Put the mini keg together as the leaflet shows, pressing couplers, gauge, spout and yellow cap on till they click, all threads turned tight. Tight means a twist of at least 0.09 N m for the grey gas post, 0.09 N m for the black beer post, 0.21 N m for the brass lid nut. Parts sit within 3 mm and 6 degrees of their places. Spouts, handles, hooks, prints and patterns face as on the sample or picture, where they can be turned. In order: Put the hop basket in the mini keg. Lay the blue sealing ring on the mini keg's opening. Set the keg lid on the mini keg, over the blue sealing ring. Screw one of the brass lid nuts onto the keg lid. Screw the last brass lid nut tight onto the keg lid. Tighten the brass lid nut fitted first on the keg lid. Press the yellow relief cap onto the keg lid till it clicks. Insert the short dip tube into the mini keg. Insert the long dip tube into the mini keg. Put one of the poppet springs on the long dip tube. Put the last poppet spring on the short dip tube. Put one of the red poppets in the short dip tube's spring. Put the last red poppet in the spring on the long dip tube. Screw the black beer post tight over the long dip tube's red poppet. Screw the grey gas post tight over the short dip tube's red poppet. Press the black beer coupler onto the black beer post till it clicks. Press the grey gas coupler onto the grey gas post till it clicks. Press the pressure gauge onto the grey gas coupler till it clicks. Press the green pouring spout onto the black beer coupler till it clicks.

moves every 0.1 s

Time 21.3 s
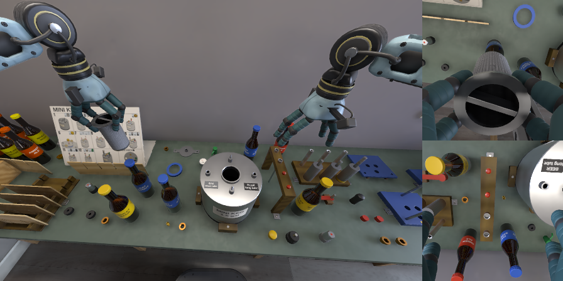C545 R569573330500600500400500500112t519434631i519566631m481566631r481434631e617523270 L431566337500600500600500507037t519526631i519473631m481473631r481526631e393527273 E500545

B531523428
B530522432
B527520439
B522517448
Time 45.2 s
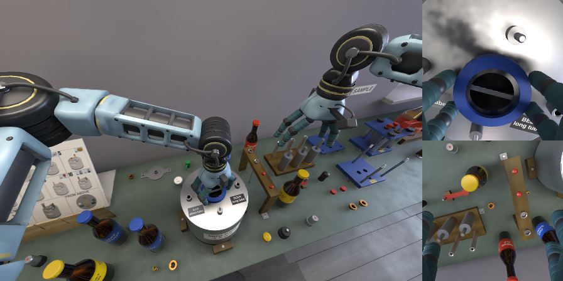C545 R569573329500600500400500500112t519434631i519566631m481566631r481434631e616523270 L507608309500600500583500556070t518543631i519457631m481457631r481542631e433533302 E500545

Lt500504500i500496500m500496500r500505500
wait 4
Lt500498500i500502500m500501500r500498500
hold
hold
Lt500499500i500502500m500502500r500498500
Lt500499500m500501500
Lt500498500m500501500
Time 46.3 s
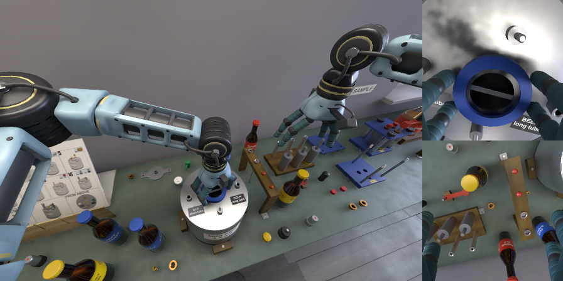C545 R569573329500600500400500500112t519434631i519566631m481566631r481434631e616523270 L507608309500600500583500556071t518543631i519456631m481455631r481544631e433533302 E500545

Lt500497500i500503500m500504500r500497500
Lt500499500i500502500m500502500r500498500
Lt500499500m500503500
Lt500498500i500502500m500501500r500498500
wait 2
L499500498t500498500i500502500m500501500
hold
L500501498
hold
Lr500499500
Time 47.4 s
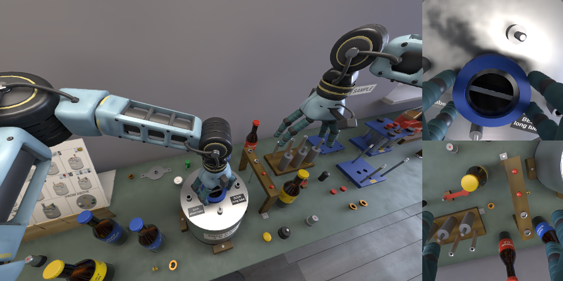C545 R569573329500600500400500500112t519434631i519566631m481566631r481434631e617523270 L507608309500600500583500556068t518542631i519457631m481458631r481541631e433533302 E500545

L499500498
hold
Lt500502500i500499500m500498500r500502500
L499500499t500504500i500497500m500496500r500505500
Lt500505500i500496500m500495500r500505500
Lr500504500
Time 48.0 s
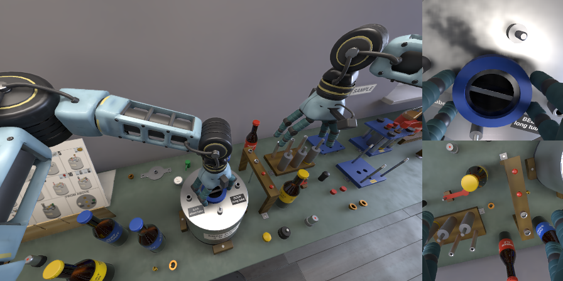C545 R569573329500600500400500500112t519434631i519566631m481566631r481434631e616523270 L507608308500600500583500556072t518544631i519456631m481456631r481544631e433533302 E500545

Lm500498500
hold
hold
Lt500498500i500502500m500501500r500498500
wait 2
Lt500498500i500502500m500502500r500498500
Lt500496500i500504500m500504500r500496500
Lm500504500
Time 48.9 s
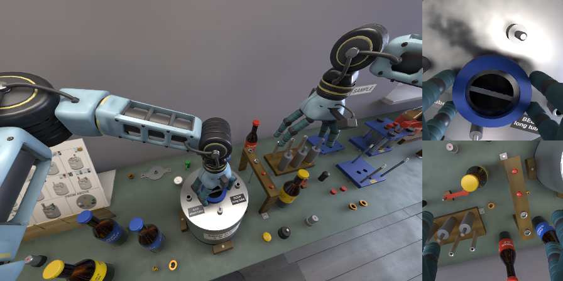C545 R569573329500600500400500500112t519434631i519566631m481566631r481434631e616523270 L507608308500600500583500556070t518543631i519457631m481456631r481543631e433533302 E500545

Lt500498500i500502500m500502500r500498500
Lt500498500i500503500m500501500r500498500
Lm500501500
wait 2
L499500500t500498500m500501500
L499500501r500499500
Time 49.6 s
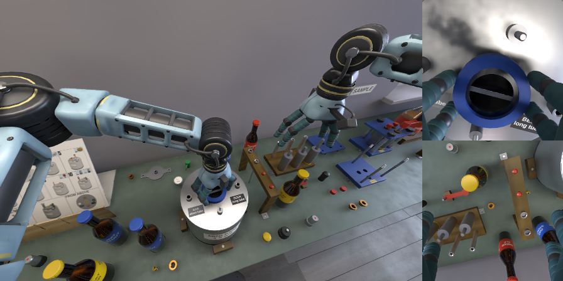C545 R569573329500600500400500500112t519434631i519566631m481566631r481434631e616523270 L507608309500600500583500556067t518541631i519458631m481458631r481541631e433533302 E500545

Li500503500m500501500
Lt500499500i500502500
Lt500503500i500499500m500498500r500503500
Lt500506500i500495500m500495500r500506500
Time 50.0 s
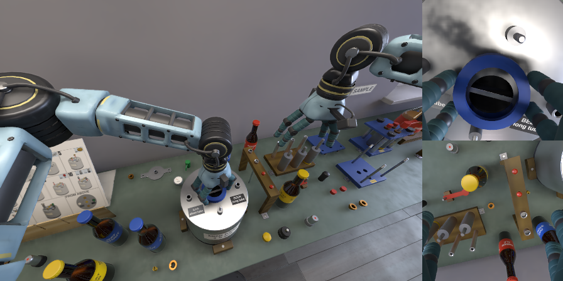C545 R569573329500600500400500500112t519434631i519566631m481566631r481434631e617523270 L507608309500600500583500556069t518542631i519458631m481457631r481542631e433533303 E500545

Lt500507500i500494500m500494500r500507500
hold
hold
hold
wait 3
